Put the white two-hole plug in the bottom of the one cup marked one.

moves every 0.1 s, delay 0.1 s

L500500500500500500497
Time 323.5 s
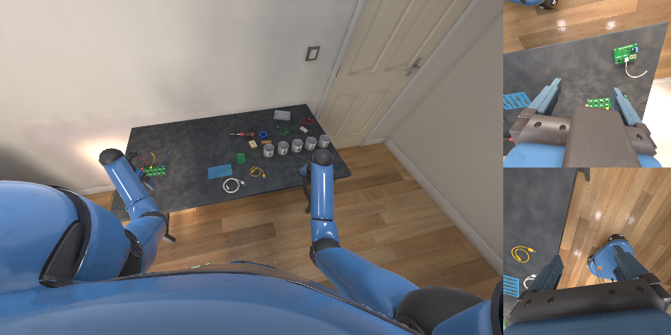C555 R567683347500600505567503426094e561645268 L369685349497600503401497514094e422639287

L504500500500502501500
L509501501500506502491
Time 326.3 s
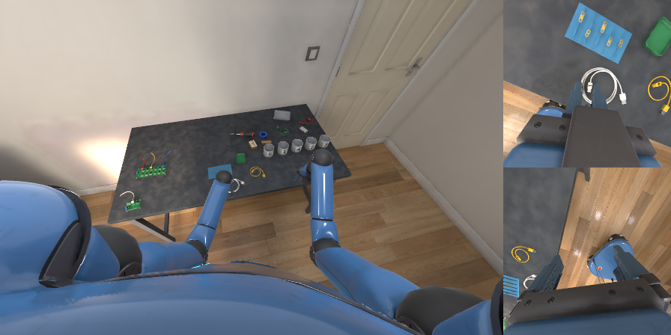C555 R567683347500600505567503426094e560645268 L464713367485591540589495544021e455651267

hold
hold
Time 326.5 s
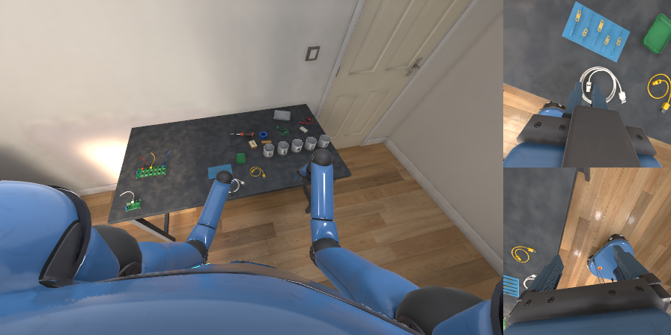C555 R567683347500600505567503426094e561645268 L464713368485591540590495543021e455651267

L501507502500499500500
L502514505500498500500
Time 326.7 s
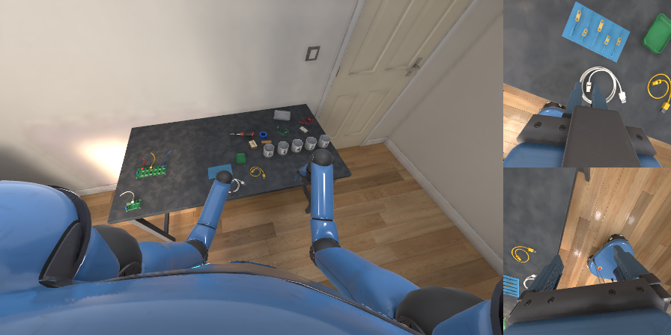C555 R567683347500600505567503426094e561645268 L464714368485591539590496544021e455650268

L502518508500497500500
L502521508500497500500
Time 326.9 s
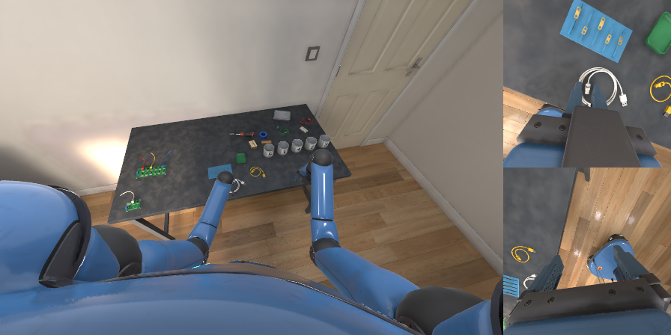C555 R567683347500600505567503426094e561645268 L464718370484591539589496546021e456650270

L502517506
L501512503500499499500
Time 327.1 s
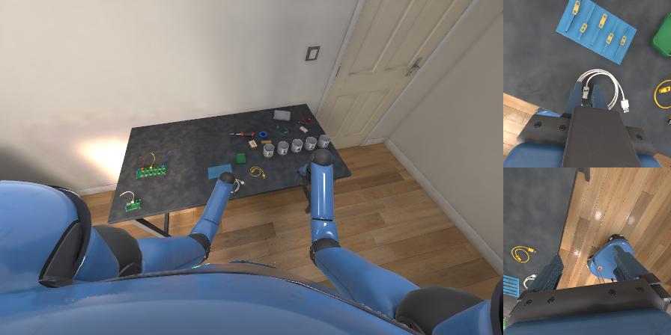C555 R567683347500600505567503426094e560645268 L465723371484591539588496547021e456649273

L500509502
R500499499 L499508500
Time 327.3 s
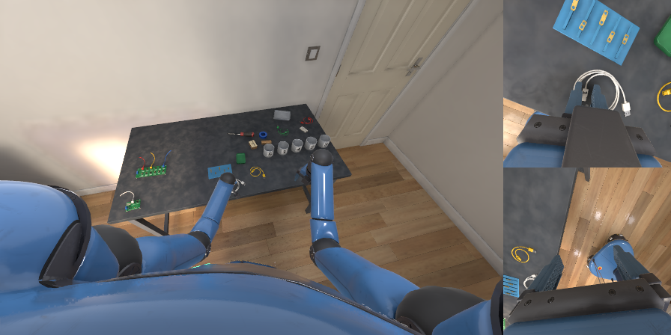C555 R567683347500600505567503426094e561645268 L465725372484591539588495548021e457649274

L500505500
hold
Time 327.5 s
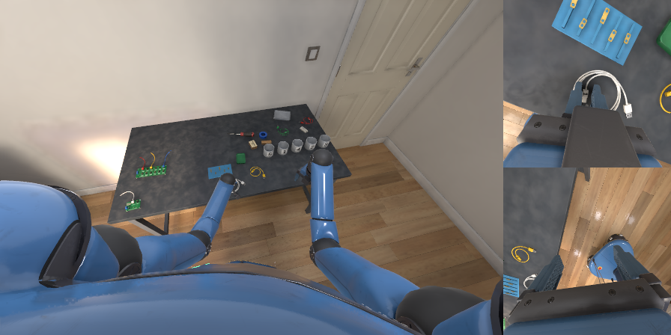C555 R567683347500600505567503426094e560645268 L465726372484591539588495548021e457649275

hold
L499502499500500500479
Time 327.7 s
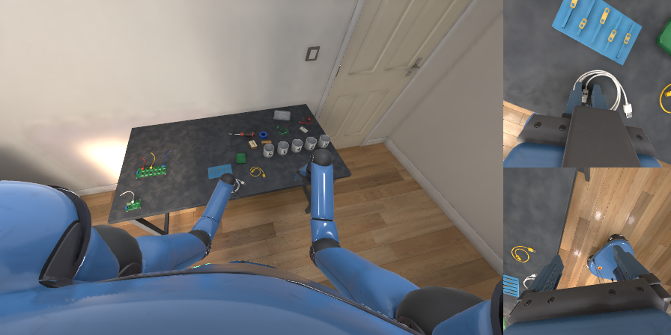C555 R567683348500600505567503426094e560645268 L465726372484591539588495548021e457649275

hold
hold
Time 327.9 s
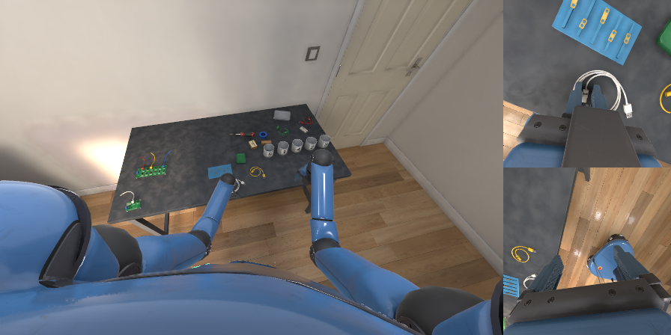C555 R567683347500600505567503426094e560645268 L465726372484591539588495548021e457649275

hold
L500502500
